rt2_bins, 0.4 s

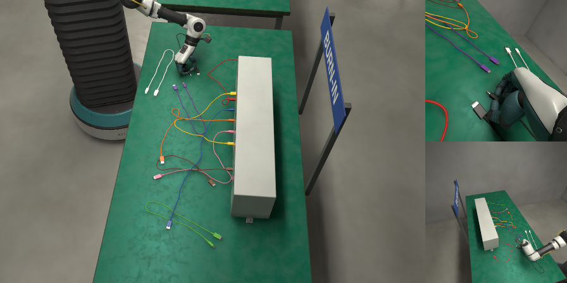R 379 -516 -5, 12 -27 -96, -91 -41 1, 4, tips 18 29 105, 19 53 107, 6 43 74, -10 40 66, -21 39 59. Base. Camera 121 -1816 1344, 17 55 -82, 97 -25 3

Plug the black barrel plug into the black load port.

0 129 128 134 128 128 128 255 131 147 116 132 113 114 128 128 124 128 128 125 128 128 126 128 128 128
